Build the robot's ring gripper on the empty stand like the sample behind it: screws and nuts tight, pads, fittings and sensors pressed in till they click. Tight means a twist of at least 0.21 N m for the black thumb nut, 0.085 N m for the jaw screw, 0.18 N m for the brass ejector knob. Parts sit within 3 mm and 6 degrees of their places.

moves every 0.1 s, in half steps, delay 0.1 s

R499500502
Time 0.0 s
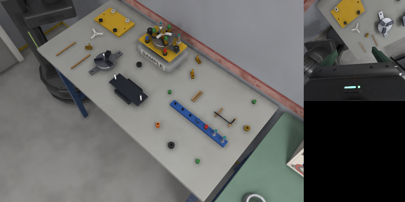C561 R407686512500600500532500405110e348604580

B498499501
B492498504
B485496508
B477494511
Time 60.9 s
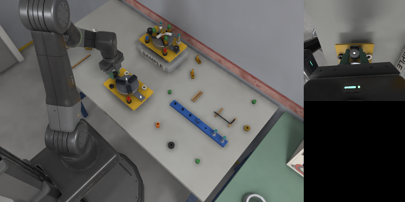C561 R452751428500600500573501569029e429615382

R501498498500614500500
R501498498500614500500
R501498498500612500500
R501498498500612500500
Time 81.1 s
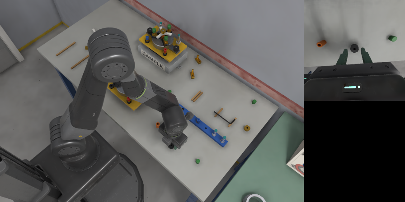C561 R517760342500600500572500430042e474619348

R498524499
hold
R497502501
hold
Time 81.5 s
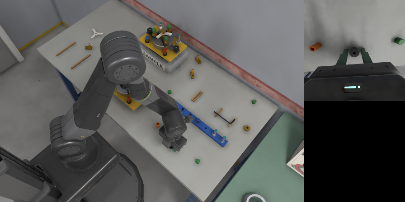C561 R517766342500600500572500430042e480623349

R497498501500500500460
R498498499500500500460
R498498499500500500460
hold
R498500499500500500471
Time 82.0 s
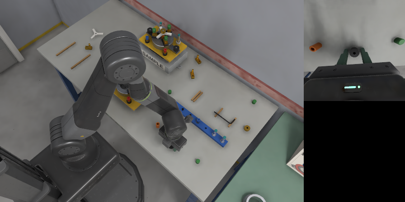C561 R517766342500600500572500430029e480623349

hold
hold
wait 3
R495486507501496498500
R487470517501486498500
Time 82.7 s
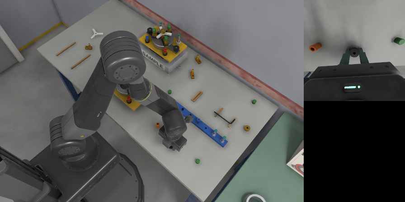C561 R517766342500600500572500431028e480623349

R471458545500464500500
R455452571500442500500
R443452592500426500500
R438456599500420500500
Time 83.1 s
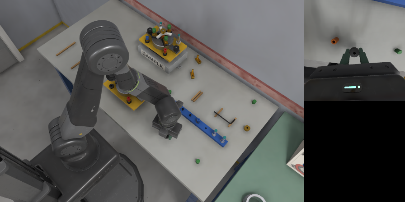C561 R511757354501600500590499457028e469617352

R437460602500416500500
R437464602500414500500
R434466604499414502500
R437468602501416503500
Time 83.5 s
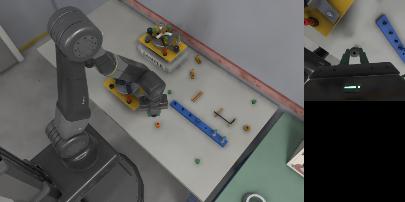C561 R497748375501600499598499518028e452612359

R442474594502422501500
R451482582502432501500
R466494558501454503500
R481504534501474503500
